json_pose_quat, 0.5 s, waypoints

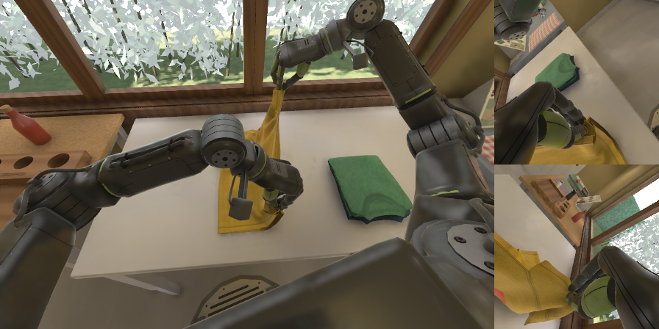R 538 -285 249, 30 18 -94, 23 94 25, 0, tips 15 33 124, 17 47 124, 4 45 124, -13 47 122, -27 49 109. L 260 -165 135, -1 -1 -100, 27 96 -1, 0, tips 15 -37 125, 21 -52 126, 5 -52 126, -12 -48 122, -28 -49 109. Base. Head -20 52. Camera 93 -28 545, 58 -21 -79, -34 -94 0
{"right": {"position": [0.538, -0.285, 0.249], "rotation": [0.140, 0.132, 0.975, 0.110], "gripper": 0.000, "thumb": [0.015, 0.033, 0.124], "index": [0.017, 0.047, 0.124], "middle": [0.004, 0.045, 0.124], "ring": [-0.013, 0.047, 0.122], "little": [-0.027, 0.049, 0.109]}, "left": {"position": [0.260, -0.165, 0.135], "rotation": [0.005, -0.134, -0.991, 0.005], "gripper": 0.000, "thumb": [0.015, -0.037, 0.125], "index": [0.021, -0.052, 0.126], "middle": [0.005, -0.052, 0.126], "ring": [-0.012, -0.048, 0.122], "little": [-0.028, -0.049, 0.109]}, "base": [0.000, 0.000, 0.000], "head": [-0.348, 0.909]}

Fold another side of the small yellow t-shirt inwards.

{"right": {"position": [0.529, -0.324, 0.219], "rotation": [0.132, 0.129, 0.977, 0.110], "thumb": [0.017, 0.050, 0.118], "index": [0.019, 0.036, 0.119], "middle": [0.005, 0.042, 0.122], "little": [-0.027, 0.050, 0.109]}, "left": {"position": [0.253, -0.191, 0.111], "rotation": [0.004, -0.134, -0.991, 0.006], "thumb": [0.020, -0.074, 0.105], "index": [0.019, -0.030, 0.116], "middle": [0.005, -0.041, 0.120], "ring": [-0.012, -0.047, 0.122]}}
